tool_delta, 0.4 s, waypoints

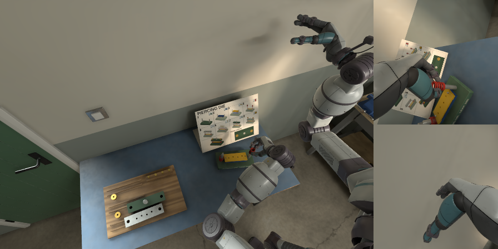R 414 415 700, -91 0 41, 41 -6 91, 119, tips 21 -14 152, 30 130 154, 6 130 155. L 365 1022 490, -44 89 11, -25 0 -97, 19, tips 21 -37 153, 33 -76 154, 9 -77 154. Base. Camera 1156, -2 83 55, 100 3 0

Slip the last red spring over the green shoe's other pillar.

R500500500t500500500i500500500m500500500 L524500546500500500485t500488497i500504499m499507497 B500500500
